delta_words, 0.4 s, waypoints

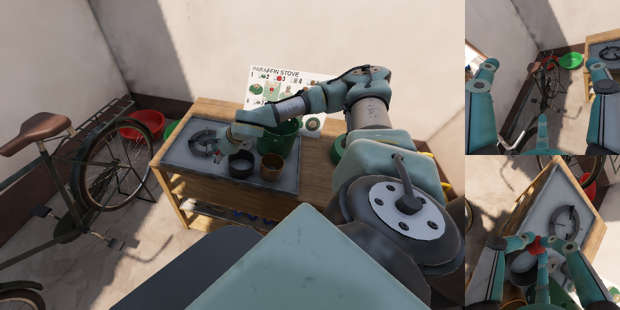R -58 499 456, -43 83 35, 21 -28 94, 17, tips 0 -22 145, 3 2 145, -20 13 146. L -522 123 82, -23 35 91, 96 -5 26, 142, tips 0 82 147, 71 -41 147, -71 -41 147. Base. Head -38 49. Camera 1516, 0 75 66, 100 0 0

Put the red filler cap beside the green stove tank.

R right 108 up 12 near 5 tipaway 6 ccw 6 tipleft 11 close 15t500514493i491494494m517486490 L right 1 tipaway 0 B500500500 E500500
